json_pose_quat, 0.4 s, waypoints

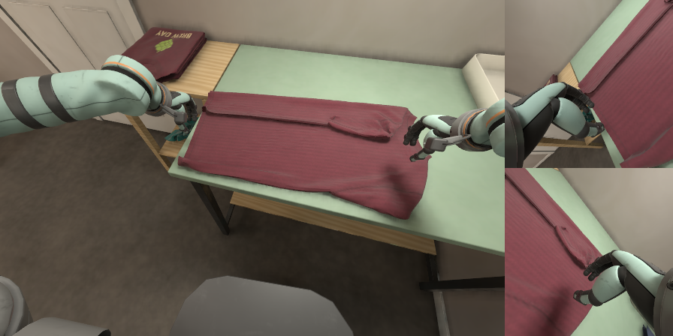R 499 -282 112, 0 0 -100, 100 -1 0, 31, tips 13 18 105, 18 61 105, 4 61 105. L 523 243 101, 0 0 -100, -100 7 0, 31, tips 13 -18 104, 18 -61 105, 3 -61 105. Base. Camera 181 12 477, 52 11 -85, 15 -99 -3
{"right": {"position": [0.499, -0.282, 0.112], "rotation": [0.000, 0.712, 0.702, -0.003], "gripper": 0.031, "thumb": [0.013, 0.018, 0.105], "index": [0.018, 0.061, 0.105], "middle": [0.004, 0.061, 0.105]}, "left": {"position": [0.523, 0.243, 0.101], "rotation": [0.001, 0.683, -0.730, 0.001], "gripper": 0.031, "thumb": [0.013, -0.018, 0.104], "index": [0.018, -0.061, 0.105], "middle": [0.003, -0.061, 0.105]}, "base": [0.000, 0.000, 0.000]}

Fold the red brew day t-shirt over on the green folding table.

{"right": {"position": [0.498, -0.282, 0.112], "rotation": [0.001, 0.712, 0.702, -0.003], "gripper": 0.030}, "left": {"position": [0.522, 0.243, 0.102]}, "base": [-0.054, 0.000, -0.001]}
